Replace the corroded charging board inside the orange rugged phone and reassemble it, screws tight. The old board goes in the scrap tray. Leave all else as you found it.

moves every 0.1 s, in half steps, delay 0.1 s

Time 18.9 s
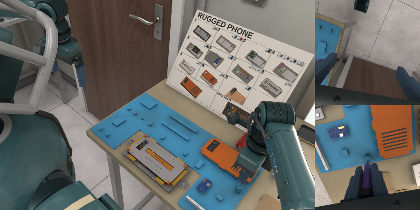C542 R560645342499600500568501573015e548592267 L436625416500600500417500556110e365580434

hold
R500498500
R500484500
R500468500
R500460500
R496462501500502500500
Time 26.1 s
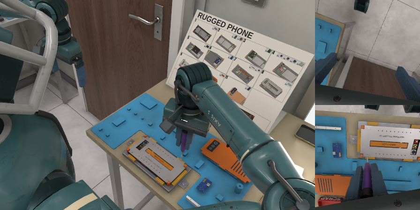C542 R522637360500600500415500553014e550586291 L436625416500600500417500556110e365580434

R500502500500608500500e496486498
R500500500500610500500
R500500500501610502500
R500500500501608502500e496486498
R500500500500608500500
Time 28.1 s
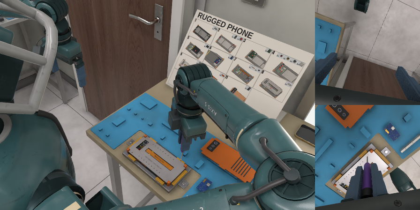C542 R522638360500600500517500402014e543570289 L436625416500600500417500556110e365580434

R500500500500608500500
R500502500500602500500
R502502499500564500500
R502500499498524501500
hold
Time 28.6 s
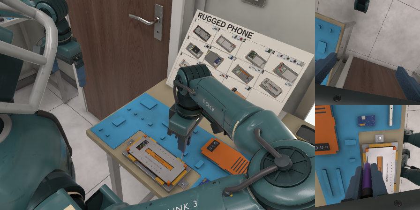C542 R522638360500600500443500418014e540565289 L436625416500600500417500556110e365580434

R498500501500500500500
hold
R500500500
hold
R499506498
R499512498
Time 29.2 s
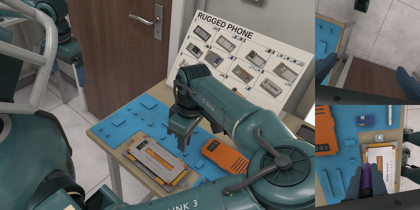C542 R522638360500600499443499418014e540565290 L436625416500600500417500556110e365580434

R499514498
R500510500500494500500
R500506500500456500500
R500504500500414500500e509516499
R500504500501392502500
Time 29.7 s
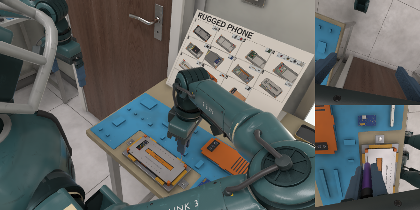C542 R522640360500600499453500412014e541567290 L436625416500600500417500556110e365580434

R500504500500388500500
R500504500500388500500
R501504502500386500500e508518501
R501504502500386500500
R500504500500386500500
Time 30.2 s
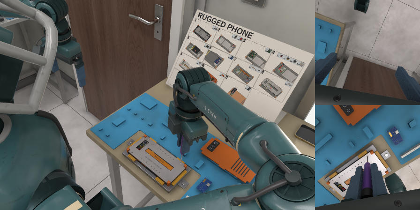C542 R522640360500600500549500413014e544572290 L436625416500600500417500556110e365580434

R500504500500386500500
R500504500500388500500e508518501
R500504500500386500500
R500504500500388500500
R500504500500388500500e506516501
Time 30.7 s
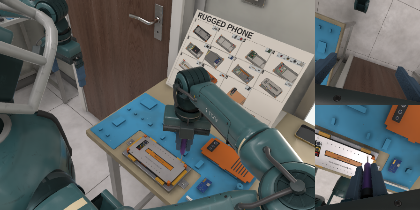C542 R522640360500600500600500497014e546577290 L436625416500600500417500556110e365580434

R500504500500386500500
R500504500500386500500
R502502499500386500500e506516501
R502502499500386500500
R501502502500388500500
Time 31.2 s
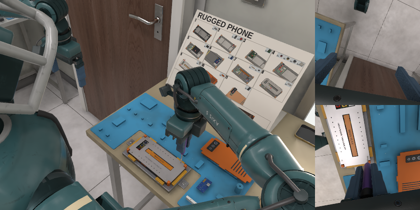C542 R522640360500600500563500578014e548581290 L436625416500600500417500556110e365580434

R501502502500386500500e504514502
R501502502500386500500
R500502500500390500500
R500502500500388500500e504514502
R500502500502388499500
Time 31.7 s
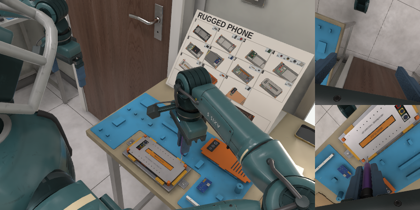C542 R522640360499600500457500590014e549585290 L436625416500600500417500556110e365580434

R501502502502388499500
R501502502500388500500e503510500
R501500502500400500500
R500492500500450500500
R500482500500508500500
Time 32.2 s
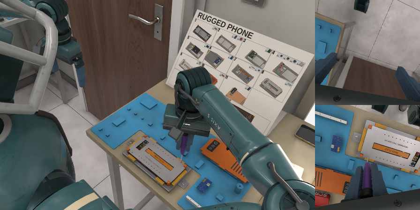C542 R522640360499600500401499514014e550588291 L436625416500600500417500556110e365580434

R500484500500564500500
R500492500500598500500e496484498
R500498500500612500500e495480496
R500500500500612500500
R500500500500614500500
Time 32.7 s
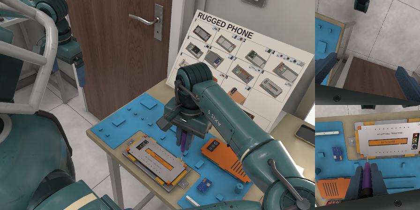C542 R522637360500600500423500563014e549585290 L436625416500600500417500556110e365580434

R500500500500614500500e496486498
R500500500500614500500
R500500500500614500500e493480498
R500500500500616500500
R500500500500614500500
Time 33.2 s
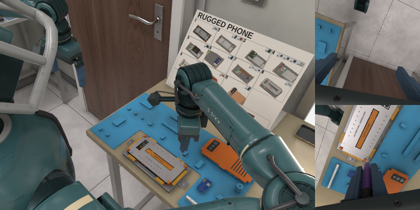C542 R522637360500600499515501599014e548581290 L436625416500600500417500556110e365580434

R500500500500614500500
R500500500502616499500e492480496
R500500500500616500500
R500500500500614500500
R500500500500614500500e492480499
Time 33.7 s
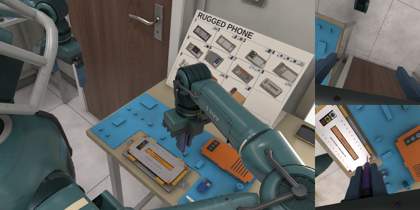C542 R522637360500600500589500546014e546577289 L436625416500600500417500556110e365580434

R500500500500614500500
R500498500500614500500
R500500500500614500500e492478499
R500500500500614500500
R499502498500614500500
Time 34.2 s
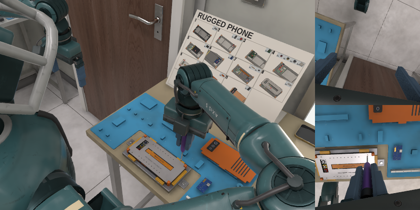C542 R522637360500600500578500438014e544572289 L436625416500600500417500556110e365580434

R500502500500614500500e487476499
R500502500500606500500
R500500500500568500500
hold
R500500500500504500500
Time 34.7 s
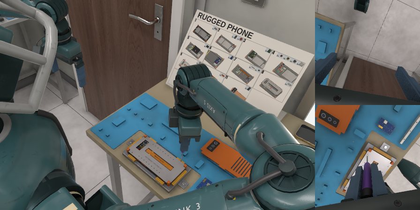C542 R522638360500600500499500400014e542567289 L436625416500600500417500556110e365580434

hold
hold
R500506500500506500500
R500512500500512500500
R500514500500510500500
R500510500500496500500
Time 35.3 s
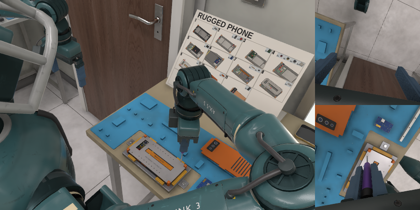C542 R522639360500600500493500400014e542567290 L436625416500600500417500556110e365580434

R500506500500456500500
R500506500500416500500
R500506500500394500500e510520500
R502506499500390500500
R502506499500388500500
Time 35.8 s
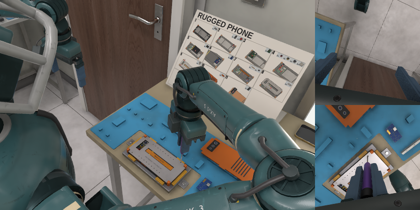C542 R522640360500600500540500408014e543570290 L436625416500600500417500556110e365580434

R502506499500390500500
R502506499500390500500e507518502
R500506500500390500500
R500506500499388498500
R502506499500388500500
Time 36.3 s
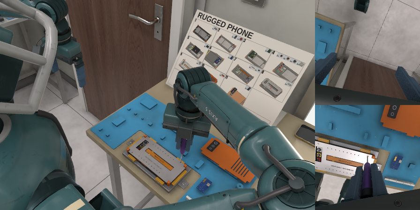C542 R522640360500600500599500484014e546575289 L436625416500600500417500556110e365580434

R502506499500390500500e506516501
R502506499500390500500
R500506500499390498500
R503506500500388500500
R503506500500390500500e506516501
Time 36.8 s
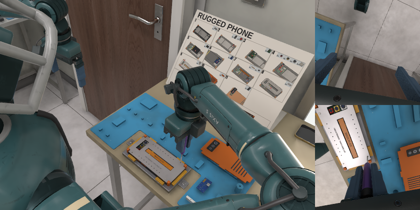C542 R522640360500600500567500574014e547580290 L436625416500600500417500556110e365580434

R503506500500388500500
R501506502500388500500
R501506502500390500500e504512499
R500506500502390499500
R500506500502390499500
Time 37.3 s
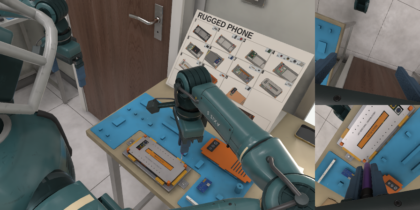C542 R522640360499600499474501597014e549583290 L436625416500600500417500556110e365580434

R501506502500390500500
R501506502500388500500e503510500
R501506502500388500500
R500504500500398500500
R500494500500450500500
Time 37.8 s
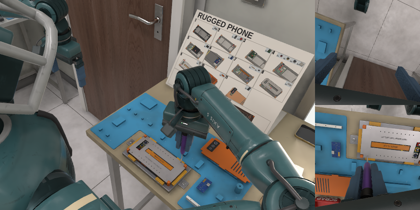C542 R522640360500600500405500530014e550586291 L436625416500600500417500556110e365580434

R500484500501508502500
R500484500500562500500
R502492499500596500500e495480496
R502500499500612500500e495480496
R500500500500612500500
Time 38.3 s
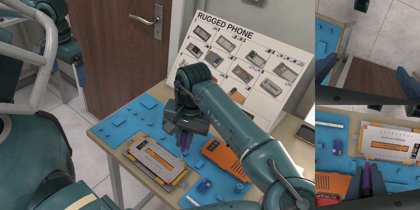C542 R522637360500600500411500546014e549585290 L436625416500600500417500556110e365580434

R498500501501614502500
R500500500501614502500e495484496
R500500500500614500500
R500498500500614500500
R500500500500612500500e493484498
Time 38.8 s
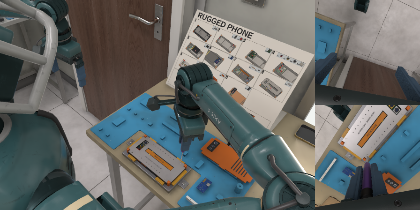C542 R522637360500600500495500600014e548581290 L436625416500600500417500556110e365580434

R502500499500614500500
R500500500500614500500
R500500500500614500500e493480498
R500500500500614500500
R498500501500614500500
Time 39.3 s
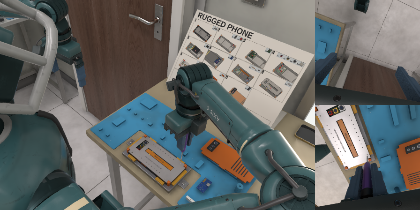C542 R522637360500600500577501563014e546577289 L436625416500600500417500556110e365580434

R500500500500614500500e492480499
R500500500500614500500
R499498498500614500500
R500500500500614500500e489478498
R500502500500614500500
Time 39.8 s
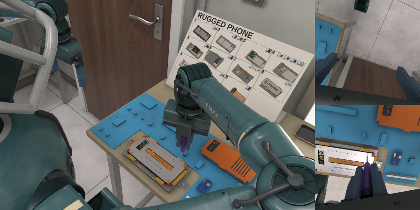C542 R522637360500600500589500455014e544572289 L436625416500600500417500556110e365580434

R500502500500614500500
R500502500500612500500e486476501
R500502500500606500500
R500500500500568500500
R500500500500526500500
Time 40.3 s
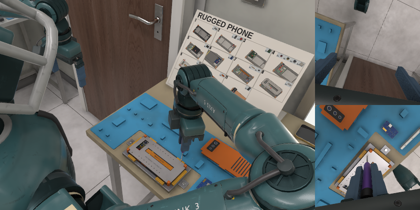C542 R522638360500600500508500400014e541566289 L436625416500600500417500556110e365580434

hold
hold
R499506498500510500500
R499512498500520500500
R500512500500516500500
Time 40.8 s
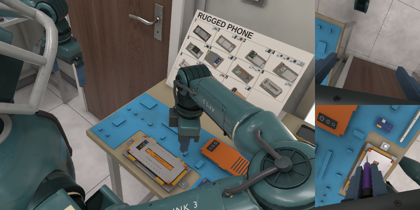C542 R522638360500600500494500400014e540565289 L436625416500600500417500556110e365580434

R500508500500498500500
R500506500500456500500
R500506500500414500500
R500506500498394501500e513520501
R500506500498388501500
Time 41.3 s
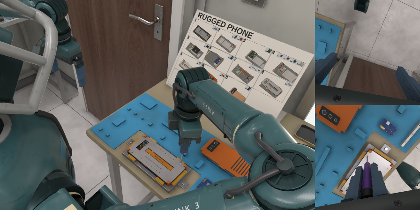C542 R522640360500600500517500402014e542568290 L436625416500600500417500556110e365580434

R500506500500388500500
R502506499500388500500
R503506500500388500500e509520499
R503506500500388500500
R500506500500390500500
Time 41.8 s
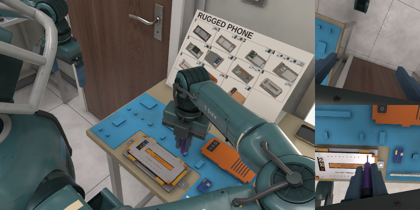C542 R522640360500600500593500463014e545573290 L436625416500600500417500556110e365580434

R502506499500390500500e510520500
R502504499500388500500
R502504499500388500500
R500504500500388500500e506516501
R500504500500388500500
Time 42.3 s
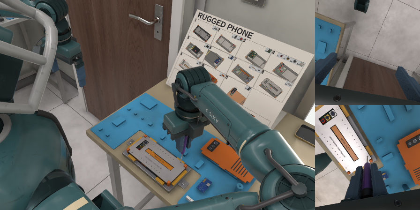C542 R522640360500600500582500558014e547578290 L436625416500600500417500556110e365580434

R500504500500388500500
R502504499500388500500e506516501
R503504500500388500500
R501504502500386500500
R501504502500390500500e504514502
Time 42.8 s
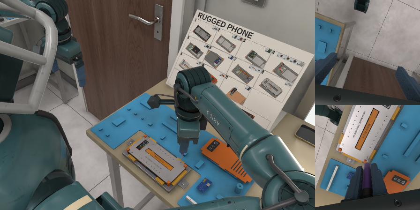C542 R522640360500600500495500600014e548582290 L436625416500600500417500556110e365580434

R500504500500390500500
R500502500502388499500
R500502500500388500500e504512499
R501502502500388500500
R501500502500398500500
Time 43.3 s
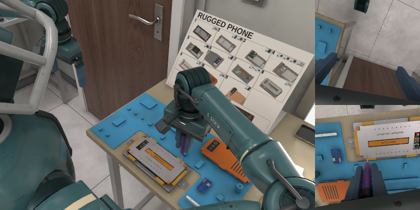C542 R522640360500600500413500549014e549585290 L436625416500600500417500556110e365580434

R500490500500450500500
R500482500502510499500
R500484500502564499500e495482496
R502494499500598500500e495480496
R500498500500612500500
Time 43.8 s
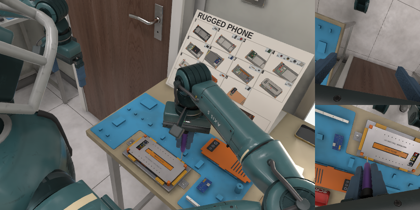C542 R522637360500600500404500527014e549585290 L436625416500600500417500556110e365580434

R500500500501614502500
R500500500501614502500e495486496
R500500500500614500500
R500498500500616500500
R500500500500616500500e493482498
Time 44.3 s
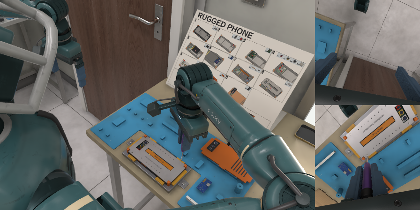C542 R522637360500600500464500593014e548581290 L436625416500600500417500556110e365580434

R500500500500614500500
R500500500500614500500
R500500500501614502500e492480499
R500500500500616500500
R500500500500614500500
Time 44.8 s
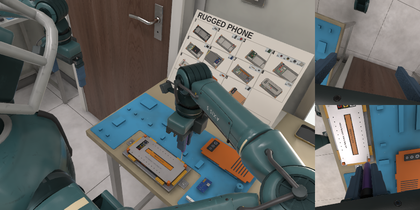C542 R522637360500600500563501578014e546577289 L436625416500600500417500556110e365580434

R500500500500614500500
R500500500500614500500e490478497
R499500498500614500500
R500500500500616500500
R500500500500614500500e487476499
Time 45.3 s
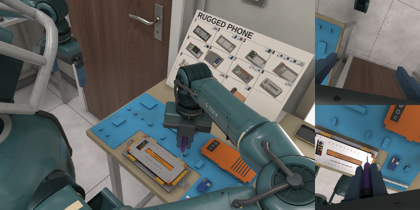C542 R522637360500600499599500485014e544572289 L436625416500600500417500556110e365580434

R500500500500614500500
R500500500500614500500
R500502500500616500500e484474502
R500502500500606500500
R500500500500570500500
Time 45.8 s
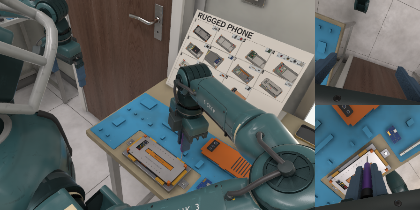C542 R522638360500600500527500404014e541566289 L436625416500600500417500556110e365580434

hold
hold
R500500500500500500500
hold
R499502498500502500500
R499506498500510500500
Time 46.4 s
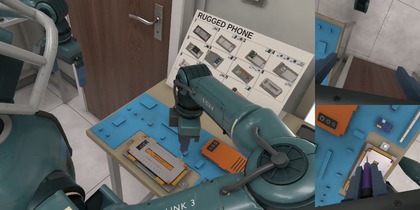C542 R522638360500600500497500400014e539564289 L436625416500600500417500556110e365580434

R500512500500518500500
R500512500500514500500
R500510500500498500500
R500504500500456500500
R500504500500416500500
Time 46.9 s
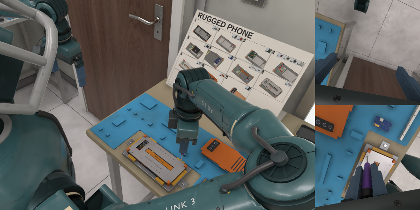C542 R522640360500600500493500400014e540564290 L436625416500600500417500556110e365580434

R500504500498394501500e514522502
R500502500500388500500
R500502500500388500500
R500502500500388500500e512522499
R500502500500388500500
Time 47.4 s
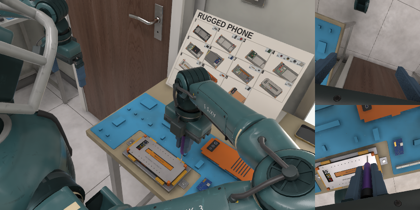C542 R522640360500600500577500436014e543570290 L436625416500600500417500556110e365580434

R500502500500388500500
R500502500500390500500e510520500
R500502500500390500500
R500502500500388500500
R500502500498390501500e506516501
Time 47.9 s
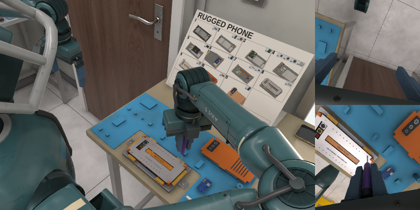C542 R522640360500600500598500522014e546575289 L436625416500600500417500556110e365580434

R500502500498390501500
R500502500500390500500
R500502500500392500500e507516500
R500502500500390500500
R500502500500390500500
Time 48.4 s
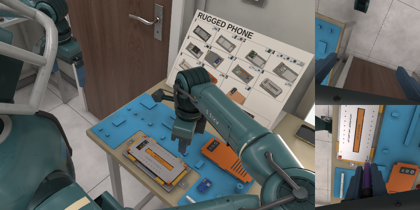C542 R522640360500600500534500594014e547579290 L436625416500600500417500556110e365580434

R500502500500388500500e506516501
R500502500500390500500
R500502500500390500500e502510503
R500502500500390500500
R500502500500390500500
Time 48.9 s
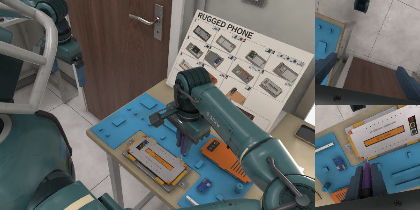C542 R522640360500600500439500579014e549583290 L436625416500600500417500556110e365580434

R500502500500388500500e502512503
R500500500500400500500
R500490500500450500500
R500482500500508500500
R498484501500558500500
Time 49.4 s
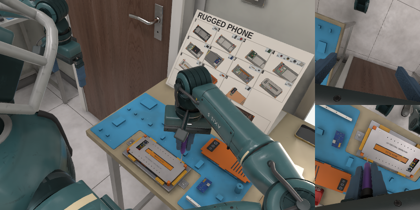C542 R522639360499600500400499509014e549586290 L436625416500600500417500556110e365580434

R498492501500590500500e494480499
R501498502500600500500
R501500502500602500500
R500502500500604500500
R500502500500602500500e494484499
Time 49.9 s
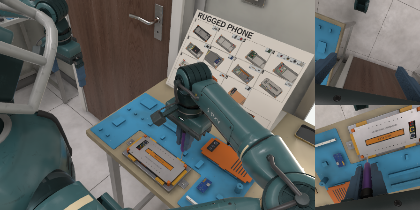C542 R522637360500600500439500579014e548582290 L436625416500600500417500556110e365580434

R500502500501602502500
R500500500501596502500
R500500500500562500500
R500500500500522500500
hold
